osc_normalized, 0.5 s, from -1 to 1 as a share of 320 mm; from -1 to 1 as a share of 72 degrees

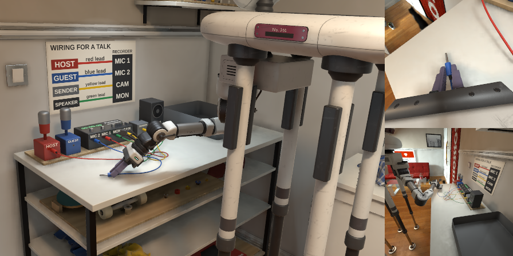R 624 203 16, 37 61 -70, 86 -51 0, 14. Base. Camera -467 974 600, 65 -71 -29, -73 -69 5

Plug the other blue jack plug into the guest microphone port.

[0.010, 0.001, 0.083, 0.000, -0.003, -0.037, 1.00, 0.000, 0.000, 0.000]
